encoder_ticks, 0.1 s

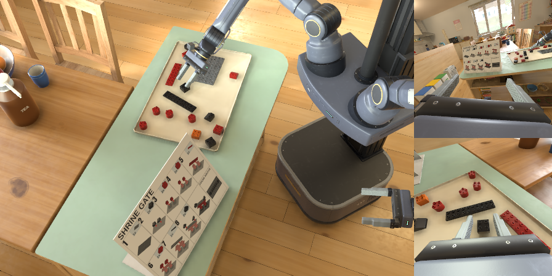R joints 72 60 54 97 62 -8 38, 581 -400 776, 78 17 -60, 22 -98 0, 46. L joints 70 25 1 95 66 89 22, 385 479 986, 78 -61 -16, -62 -71 -33, 110. Torso joints 458. Base. Camera 979 804 2220, -20 -52 -83, -89 46 -7
2866,2734,2658,3153,2759,1961,2484,46,2840,2327,2064,3128,2793,3065,2301,110,458,0,0,2048

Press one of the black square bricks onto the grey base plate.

2882,2787,2678,3143,2713,1940,2480,46,2840,2327,2064,3128,2794,3064,2301,110,458,0,0,2048
